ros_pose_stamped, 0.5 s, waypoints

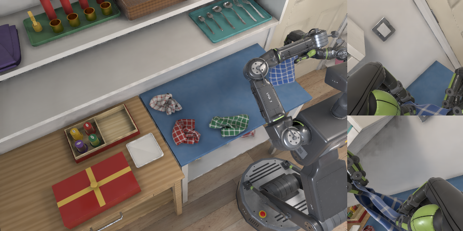R 409 -152 1087, -6 97 -25, 100 6 1, 0, tips 16 41 125, 22 53 126, 4 48 126, -12 47 122, -28 49 109. L 426 -112 1177, 17 -4 -99, -97 17 -17, 0, tips 15 -34 126, 21 -48 125, 4 -48 126, -13 -47 122, -28 -49 109. Base. Camera -269 856 2206, 50 -21 -84, -45 -89 -4
right_pose: {position: {x: 0.4087, y: -0.1524, z: 1.0874}, orientation: {x: -0.540, y: -0.576, z: -0.422, w: 0.445}}
right_gripper: {position: 0.0000}
right_thumb: {thumb_x: 0.0157, thumb_y: 0.0412, thumb_z: 0.1254}
right_index: {index_x: 0.0223, index_y: 0.0527, index_z: 0.1264}
right_middle: {middle_x: 0.0042, middle_y: 0.0478, middle_z: 0.1265}
right_ring: {ring_x: -0.0125, ring_y: 0.0472, ring_z: 0.1219}
right_little: {little_x: -0.0279, little_y: 0.0495, little_z: 0.1091}
left_pose: {position: {x: 0.4257, y: -0.1115, z: 1.1769}, orientation: {x: -0.639, y: 0.765, z: -0.068, w: 0.051}}
left_gripper: {position: 0.0000}
left_thumb: {thumb_x: 0.0154, thumb_y: -0.0340, thumb_z: 0.1258}
left_index: {index_x: 0.0206, index_y: -0.0479, index_z: 0.1247}
left_middle: {middle_x: 0.0039, middle_y: -0.0481, middle_z: 0.1259}
left_ring: {ring_x: -0.0125, ring_y: -0.0467, ring_z: 0.1219}
left_little: {little_x: -0.0279, little_y: -0.0491, little_z: 0.1093}
base: {forward: 0.0000, left: 0.0000, turn_left: 0.000}

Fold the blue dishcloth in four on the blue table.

right_pose: {position: {x: 0.4078, y: -0.1526, z: 1.0882}, orientation: {x: -0.541, y: -0.576, z: -0.422, w: 0.445}}
right_thumb: {thumb_x: 0.0164, thumb_y: 0.0590, thumb_z: 0.1188}
right_index: {index_x: 0.0204, index_y: 0.0419, index_z: 0.1224}
right_middle: {middle_x: 0.0046, middle_y: 0.0426, middle_z: 0.1236}
right_ring: {ring_x: -0.0125, ring_y: 0.0479, ring_z: 0.1218}
right_little: {little_x: -0.0278, little_y: 0.0502, little_z: 0.1091}
left_pose: {position: {x: 0.4252, y: -0.1113, z: 1.1778}, orientation: {x: -0.639, y: 0.765, z: -0.068, w: 0.051}}
left_thumb: {thumb_x: 0.0157, thumb_y: -0.0426, thumb_z: 0.1236}
left_index: {index_x: 0.0210, index_y: -0.0456, index_z: 0.1237}
left_middle: {middle_x: 0.0040, middle_y: -0.0465, middle_z: 0.1251}
left_ring: {ring_x: -0.0125, ring_y: -0.0466, ring_z: 0.1219}
base: {forward: 0.0001, left: -0.0002, turn_left: 0.000}
